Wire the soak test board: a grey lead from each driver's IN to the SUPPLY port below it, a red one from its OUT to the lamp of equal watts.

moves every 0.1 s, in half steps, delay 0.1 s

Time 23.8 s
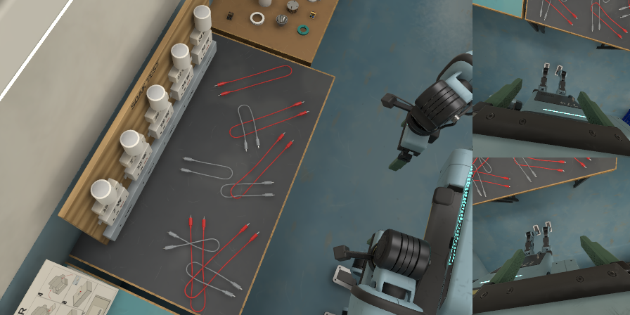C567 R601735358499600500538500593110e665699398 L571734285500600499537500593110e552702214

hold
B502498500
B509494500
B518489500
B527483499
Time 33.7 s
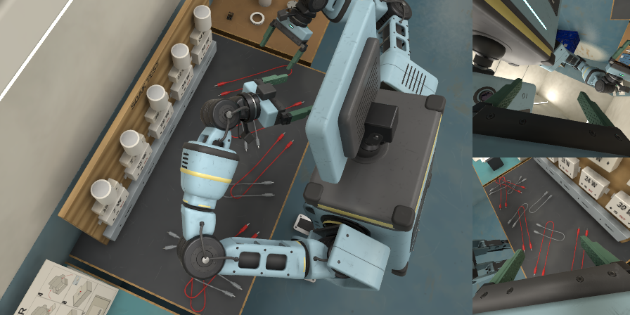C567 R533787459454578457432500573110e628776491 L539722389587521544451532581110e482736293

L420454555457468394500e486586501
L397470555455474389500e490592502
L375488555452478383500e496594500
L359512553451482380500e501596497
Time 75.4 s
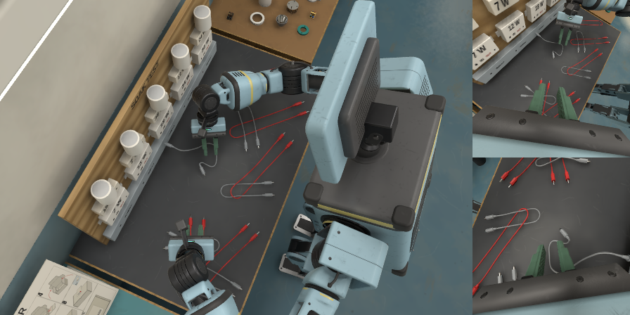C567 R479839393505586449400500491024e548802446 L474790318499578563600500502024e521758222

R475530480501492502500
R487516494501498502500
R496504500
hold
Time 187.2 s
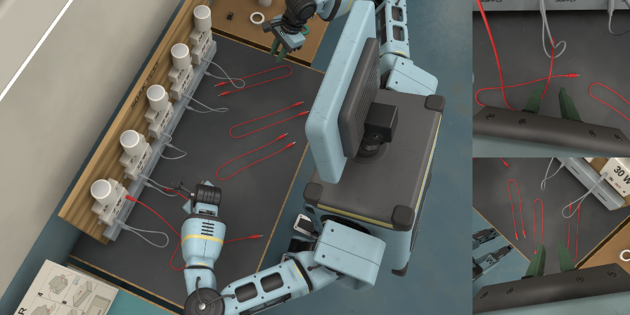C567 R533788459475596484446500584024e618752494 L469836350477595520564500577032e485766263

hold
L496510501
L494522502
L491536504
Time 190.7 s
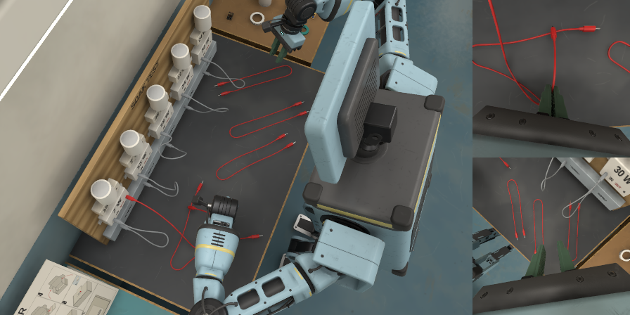C567 R533788459475596484446500584024e618752494 L490843335492599507564500577003e488768257

L502500499
L511498500499500498500
L523498499496500495500
L540502497493500492500
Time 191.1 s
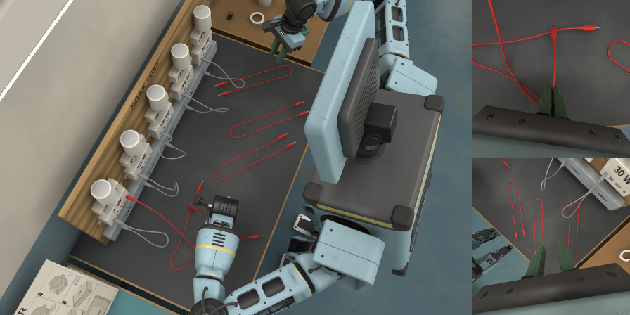C567 R533788459475596484446500584024e618752494 L491843335492599506564500577003e488768257

L552510497492500490500
L552526497491500488500e492512524
L547542499491500488500e492520529
L540552499492500490500e494528528
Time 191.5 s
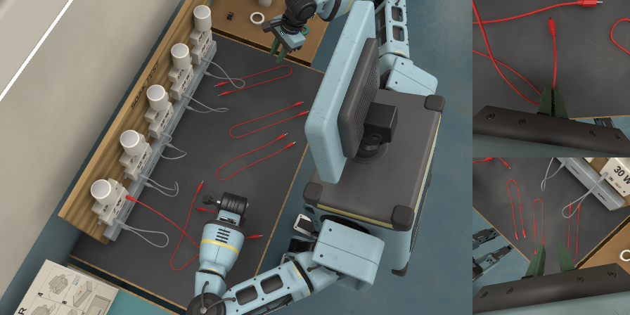C567 R534788459475596484446500584024e618752494 L501845335499600500564500577003e487770261

L538554498492500490500
L528540500495500493500
L517526500498500494500
L506512500
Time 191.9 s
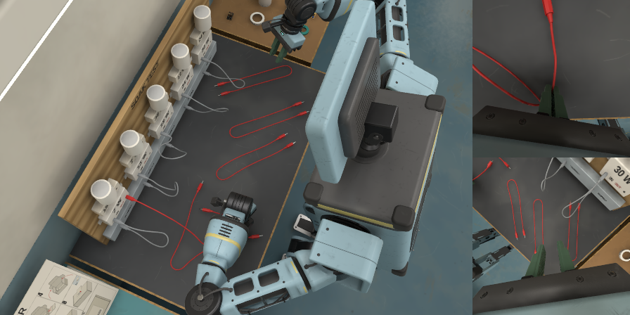C567 R533788459475596484446500584024e618752494 L509856334506600495564500577003e486776267

L502504499
hold
hold
L500500500498500501521
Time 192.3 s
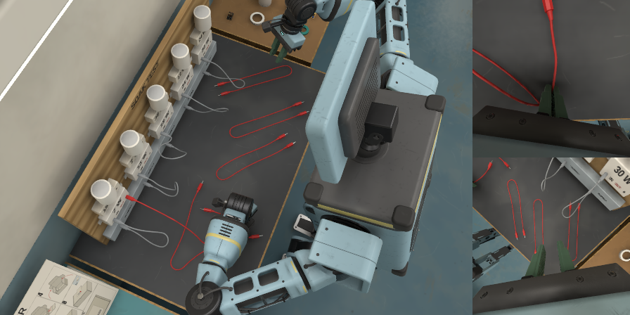C567 R533788459475596484446500584024e618752494 L509857334507600495564500577003e486777267

hold
hold
hold
hold
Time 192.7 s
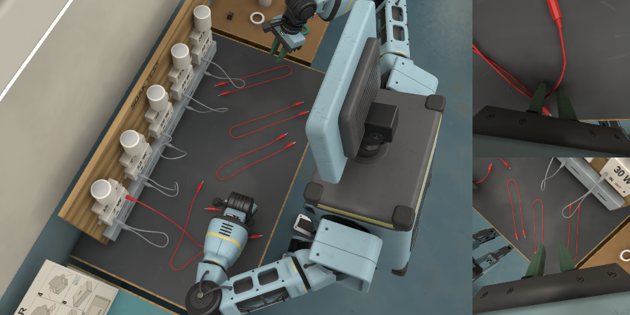C567 R533788459475596484446500584024e618752494 L509857334507600494564501577024e486777267

hold
L500494500
L500482500
L494464502503500503500
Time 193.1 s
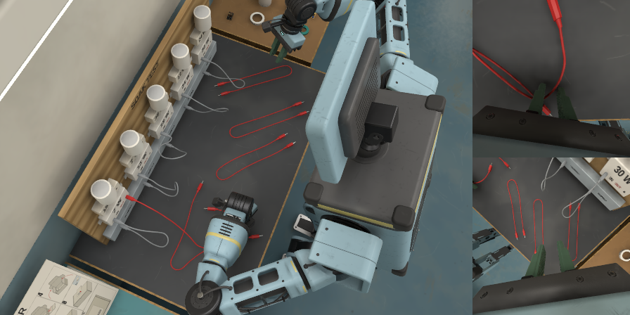C567 R533788459475596484446500584024e618752494 L509857334507600494564501577024e486777267

L481450507507500508500
L467444515512500515500
L452448521519500522500
L450460521519500522500e505476479
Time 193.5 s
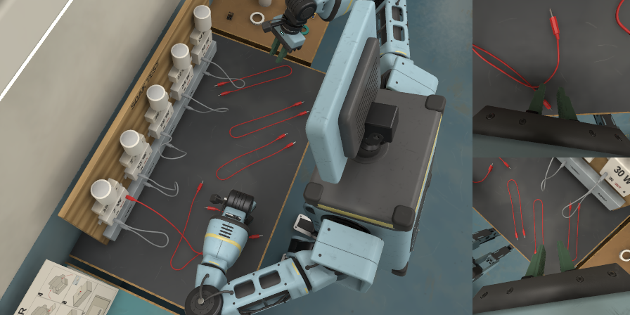C567 R533788459475596484446500584024e618752494 L505847336500600499564500577024e486772264

L462474517514500518500e502482489
L476486511509500512500
hold
hold
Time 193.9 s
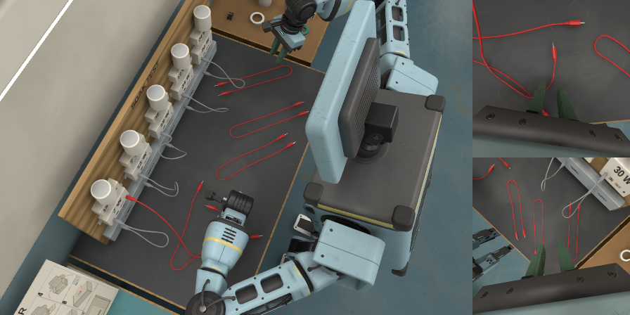C567 R533788459475595484446500584024e618752494 L497841340487599511564500577024e487768261

L500500500
hold
L497500503501498504500
L490504508505494509500
L481512516513486516500
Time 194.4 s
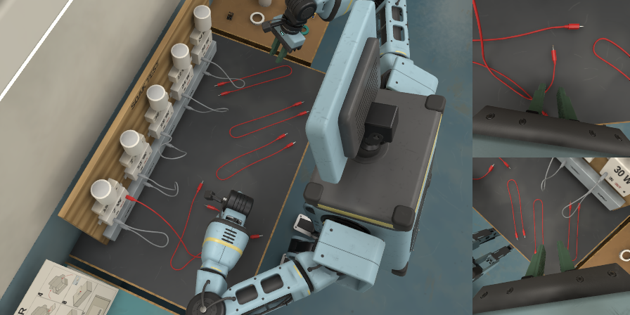C567 R533788459475596484446500584024e618752494 L496841340485598511564501577024e487768261

L469518525518478525500
L462520530521474533500
L460520530523472536500
L467516526519476531500
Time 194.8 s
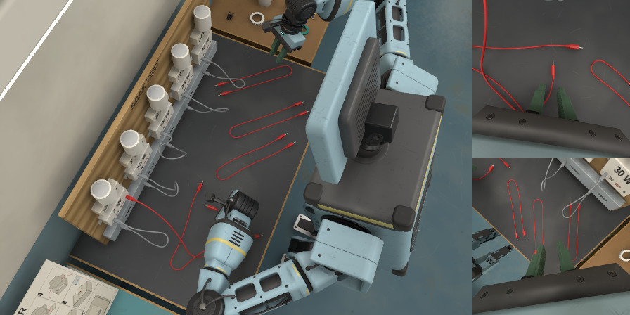C567 R533788459475596484446500584024e618752494 L490844345466592519552501586024e487774263

L475510518513484523500e497526525
L485506510508490514500
L495502504
hold
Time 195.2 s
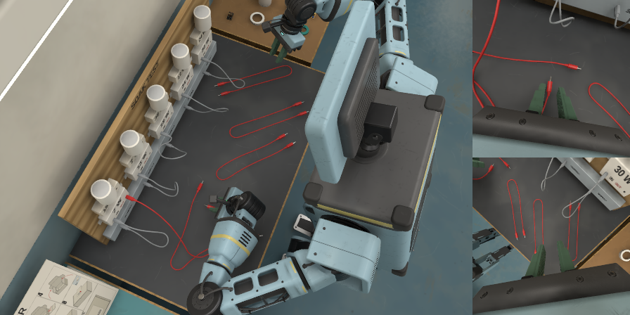C567 R533789459475596484446500584024e618752494 L485847349448582523539500592024e486781267

hold
hold
L498518501
L494536502498502501500
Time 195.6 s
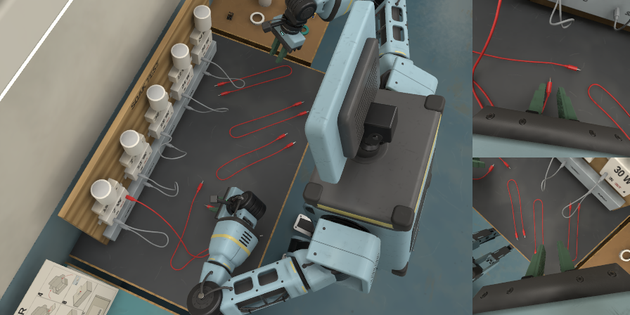C567 R533788459475596484446500584024e618752494 L485847350447582523539500592024e486781268

L493544503
L493542503
L494536502
L496528501
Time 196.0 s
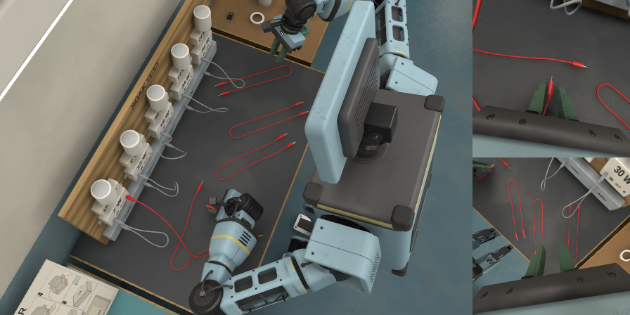C567 R533788459475596484446500584024e618752494 L483856350447582522540501592024e487785269

L496514501
hold
hold
hold
L498504501500500500476
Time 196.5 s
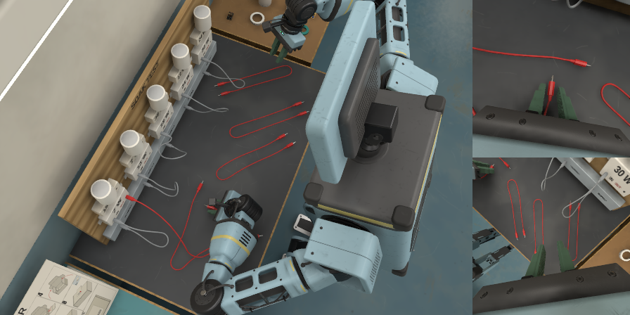C567 R534788459475596484446500584024e618752494 L483858350447582522540501592024e488787269

L498502501
Le496494501
hold
hold
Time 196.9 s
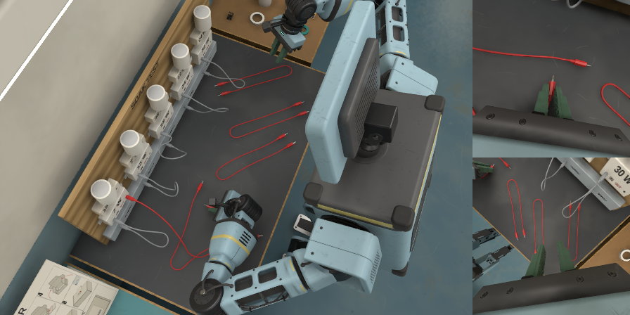C567 R534788459475596484446500584024e618752494 L483858350447582523540501592011e488787269

hold
L500486500
L498466501
L495438504
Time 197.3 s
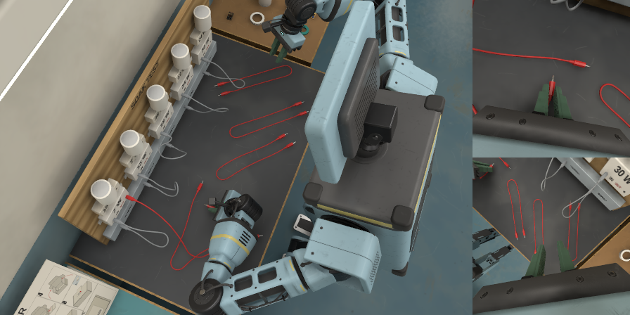C567 R533788459475596484446500584024e618752494 L483856350447582523540501592011e487786269

L492416507e487452494
L485402510e485440499
L478400515e486442503
L468406523e487446510
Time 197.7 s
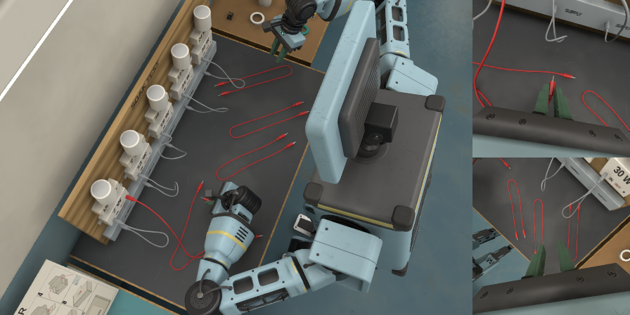C567 R534788459475596484446500584024e618752494 L480838352447582523540501592011e485777268

L458414531e487450516
L445424541e488456524
L435434549e488462530
L430438551e488466535
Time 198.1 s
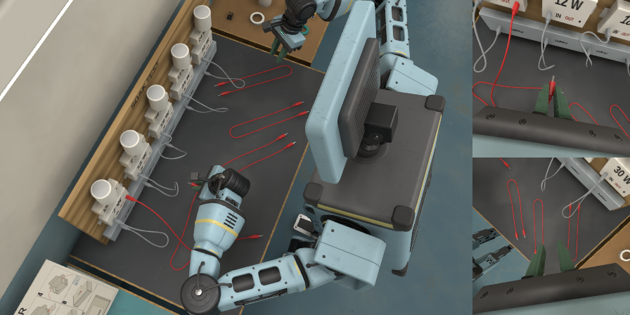C567 R534788459475596484446500584024e618752494 L470820360447582522540501592011e482766272

L430440551e489468539
L430440551502500499500e491470544
L430436551e494470545
L433444548e495474547
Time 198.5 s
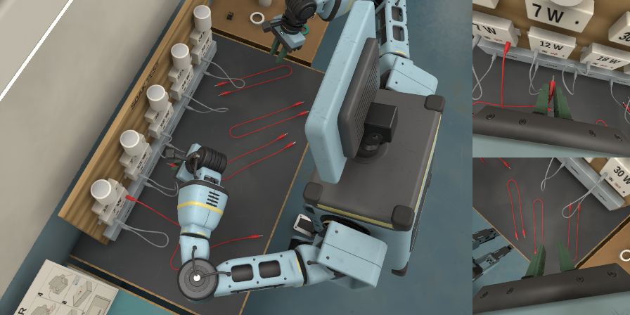C567 R533788459475596484446500584024e618752494 L454807371448582522540500592011e480758280

L436446546
L453462533
L469472521
L487488510
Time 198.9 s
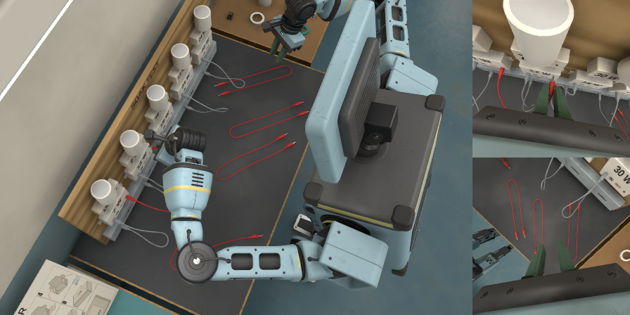C567 R533788459475596484446500584024e618752494 L442797380448582522540500592011e479754290

L497496503
L500500500
hold
L500500500500498500500
L494500502
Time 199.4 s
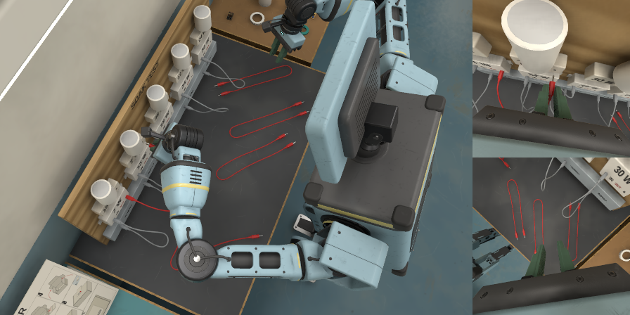C567 R533788459475596484446500584024e618752494 L441796381447582522539500592011e479753291

L485502506500498500500
L481502507
L481500507
L484500508
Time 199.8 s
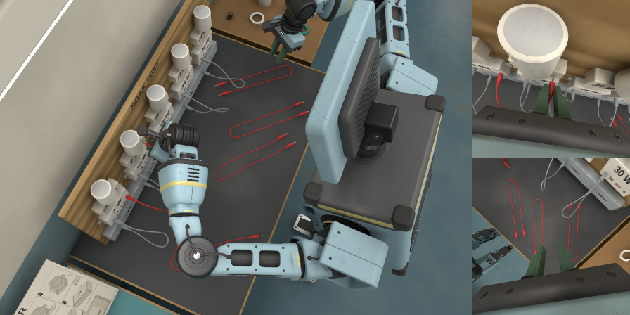C567 R533788459475596484446500584024e618752494 L438796382447582522538500592011e479753293

L483500507
hold
L492500501
L492500501
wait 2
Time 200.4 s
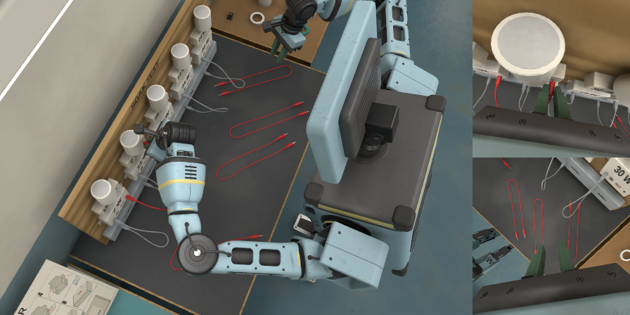C567 R534788459475595484446500584024e618752494 L436796383448583522538500592011e479754295

L486500503501500504500
L479500508502500506500
L478500509
hold
L492500501
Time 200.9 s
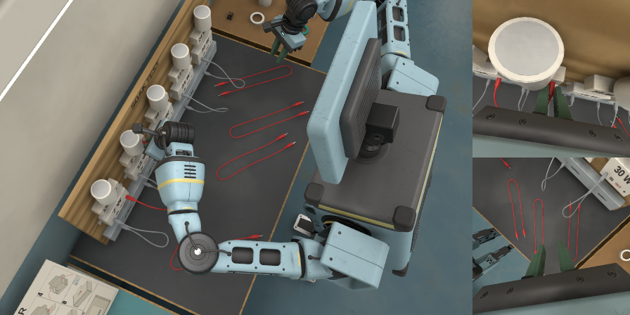C567 R534788459475595484446500584024e618752494 L435796383447582522539500592011e479754296

L501500497501500502500
L505502496
hold
hold
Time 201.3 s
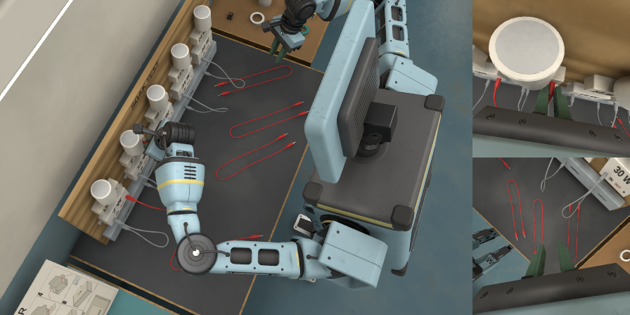C567 R533788459475596484446500584024e618752494 L435796383446581522539500592011e479754295

hold
hold
L504500499499498498513
hold
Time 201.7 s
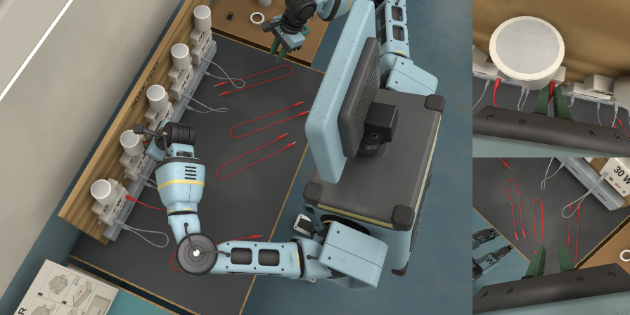C567 R533788459475596484446500584024e618752494 L435796383446581522539500592011e479754295

L503500497499500498500
hold
L506494498e500488500
L513482495
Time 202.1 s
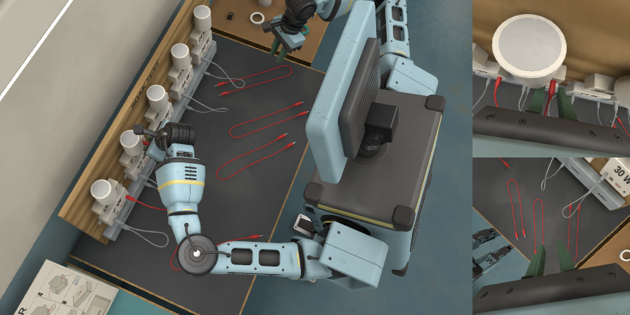C567 R533788459475596484446500584024e618752494 L436796383447582522538500592024e479754294

L528468489500502500500
L546456480500506500500
L559460475499518498500
L563478473497534499500
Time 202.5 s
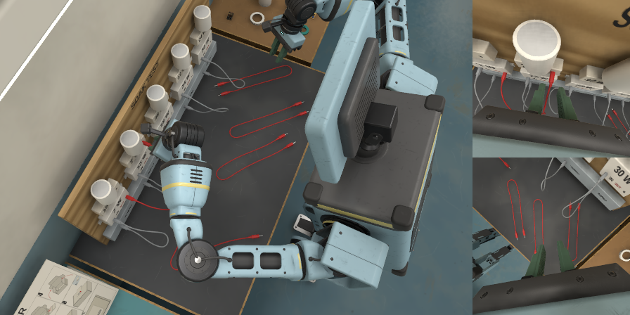C567 R533788459475595484446500584024e618752494 L443788380448582524542500591024e479750291

L561506474497548499500e508506432
L557538476497558497500e510522427
L553564475497560497500e513534433
L551580476497560499500
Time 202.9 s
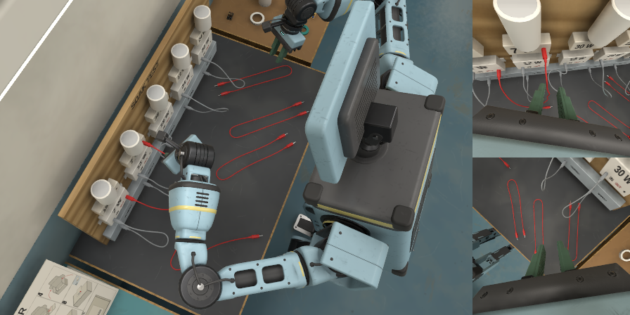C567 R534788459475595484446500584024e618752494 L456792374461583540572501569024e481752277

L551588478497558499500
L551592478497556499500
L551592476497556499500
L548594475497554499500
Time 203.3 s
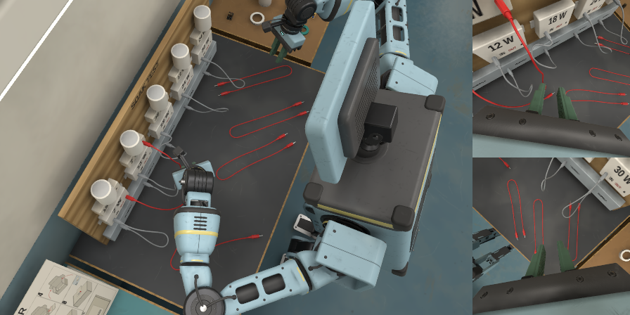C567 R533788459475595484446500584024e618752494 L468811369482584551595501532024e484761265

L546594476496554500500e512532476
L546594476496554500500e509530486
L546594476496552501500e508534493
L544596474496548501500e507536497
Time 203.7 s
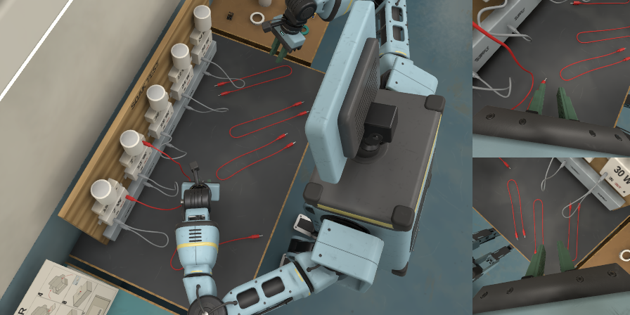C567 R533788459475596484446500584024e618752494 L478832363504586551600500491024e487770260

L529590480498542501500e503536507
L506576493498532501500
L477558507498520501500
L446534521500510500500
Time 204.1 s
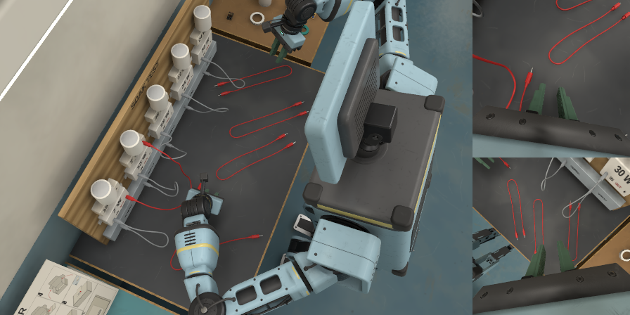C567 R534788459475596484446500584024e618752494 L483850360518586547593500464024e488777262

L438516524500504500500
L452506521
L470502512
hold
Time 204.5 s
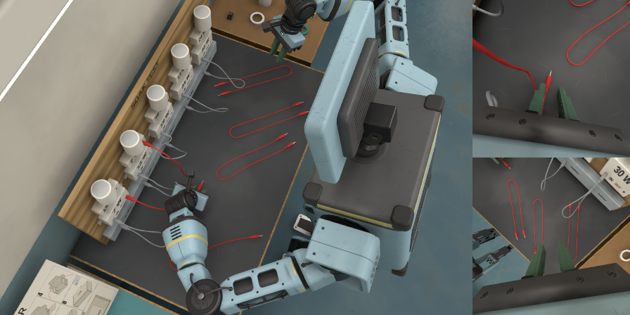C567 R533788459475596484446500584024e618752494 L472854365520586546592500461024e486781270

hold
L500500500
hold
L502506506498502501500
L506518515499504503500
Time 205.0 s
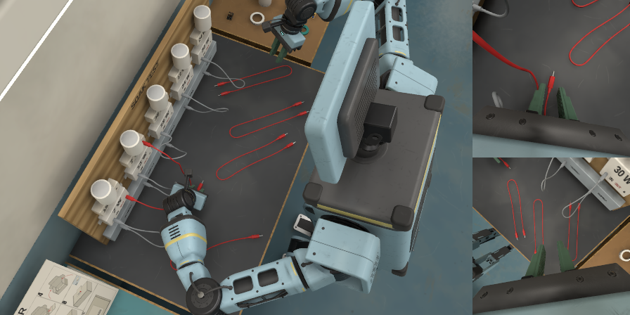C567 R533788459475596484446500584024e618752494 L471854365520586546592500461024e485781271

L507528519501504502500
L505530513500502500500e499510520
L503520507
hold
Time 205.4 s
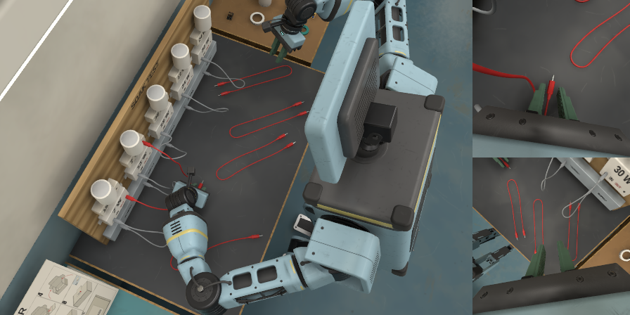C567 R534788459475596484446500584024e618752494 L472859368520587545591500459024e485784275

L503506501
hold
hold
L503504501500500500476
L501502502
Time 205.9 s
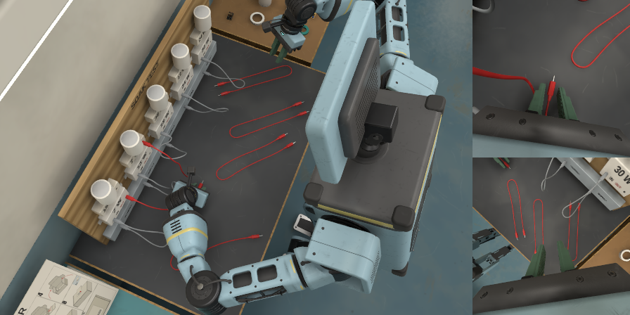C567 R534788459475596484446500584024e618752494 L472859368520587545591501459024e485784275

L499502503
hold
hold
hold
L507492497
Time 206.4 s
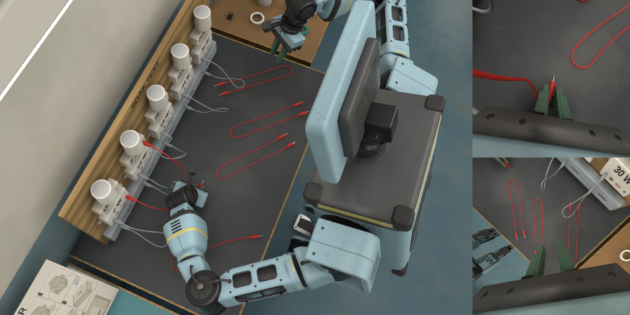C567 R534788459475596484446500584024e618752494 L472859369520587545591500459011e485784275

L517482493
L538472483
L560468477
L559458481500494500500
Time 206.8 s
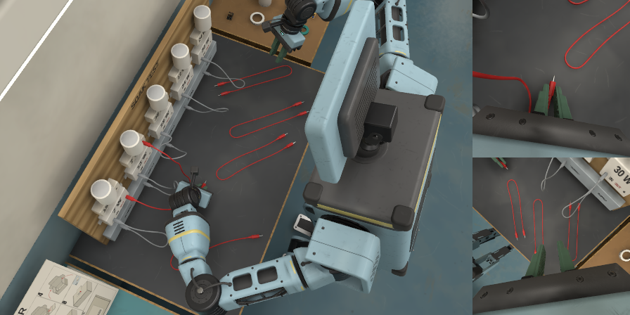C567 R533788459475596484446500584024e618752494 L477856367520587545591501459011e485782271

L547448494499486498500
L520432518499476498500e493464494
L494418539499468498500e486460514
L477410552501462497500e483462528
